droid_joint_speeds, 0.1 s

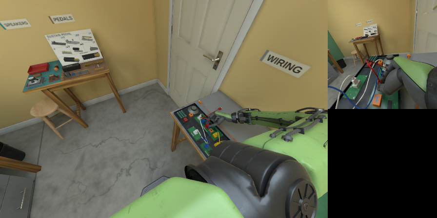R joints -50 78 73 50 109, 295 -468 38, 4 71 -71, 100 -5 0, 2, tips 17 35 124, 16 60 125, 7 45 63, -10 43 55. Torso joints 708. Base. Head -29 52. Camera 115 -35 655, 55 -30 -78, -48 -88 0

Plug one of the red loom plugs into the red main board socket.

[0.00, 0.00, 0.00, 0.00, 0.00, 1.00, -0.010, -0.142, 0.051, -0.020, 0.138, 0.049, 0.000, -0.010, 0.020, 0.000, -0.020, 0.040, 0.000, 0.000, 0.000, 0.00, 0.00, 0.00]
